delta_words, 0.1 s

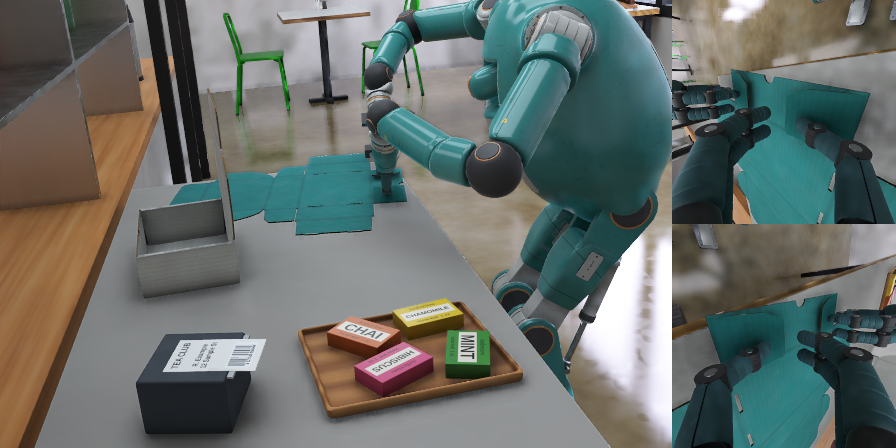R 73 512 1753, -3 74 -67, -2 -67 -74, 28, tips 0 -23 145, 12 22 147, -12 22 147. L 70 513 1619, 0 74 67, -1 67 -74, 26, tips 0 21 145, 12 -22 147, -12 -22 146. Base. Camera 550, -3 35 94, 100 8 0

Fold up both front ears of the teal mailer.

R down 8 near 2 open 1t500499501i500500500m500500500 L right 1 down 9 away 2 tipaway 0 open 3t500502501i500501500m500500500 B500500500
